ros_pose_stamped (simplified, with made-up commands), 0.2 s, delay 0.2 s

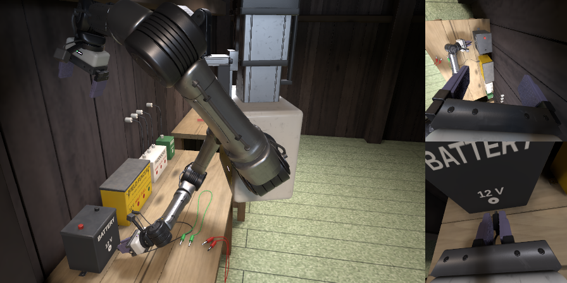R 468 -97 65, 84 -26 -48, -29 -96 0, 15. L 486 31 735, 38 -18 -91, 79 -45 42, 94. Base. Camera 243 834 887, -12 -91 -39, -99 13 0
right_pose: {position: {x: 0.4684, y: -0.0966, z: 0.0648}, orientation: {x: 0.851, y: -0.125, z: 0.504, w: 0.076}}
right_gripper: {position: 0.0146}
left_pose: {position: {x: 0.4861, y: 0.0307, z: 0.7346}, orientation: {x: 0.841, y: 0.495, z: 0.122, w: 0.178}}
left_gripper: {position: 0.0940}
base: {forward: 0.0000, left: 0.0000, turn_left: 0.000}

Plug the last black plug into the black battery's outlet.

right_pose: {position: {x: 0.4805, y: -0.0984, z: 0.0645}, orientation: {x: 0.851, y: -0.125, z: 0.504, w: 0.076}}
right_gripper: {position: 0.0000}
